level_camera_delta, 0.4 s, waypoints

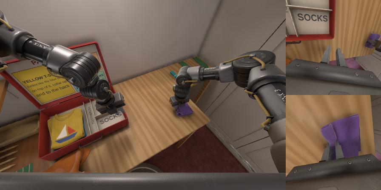R 238 661 411, 12 99 3, 96 -12 25, 13. L -114 491 280, 23 97 12, 93 -26 27, 19. Base. Head 0 52. Camera 687, 0 79 62, 100 0 0

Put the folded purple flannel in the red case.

R548379512497487512494 L500500500 B500500500
